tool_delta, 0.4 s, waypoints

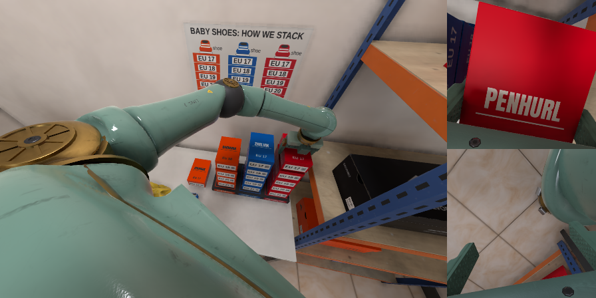R 233 946 -282, 0 100 0, -75 -1 66, 110. L 293 490 385, 5 98 21, 98 -1 -19, 98. Base. Head 41 50. Camera 1507, 0 77 64, 100 0 0

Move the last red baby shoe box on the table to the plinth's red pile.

R500500500 L499499511500500500512 B500500500
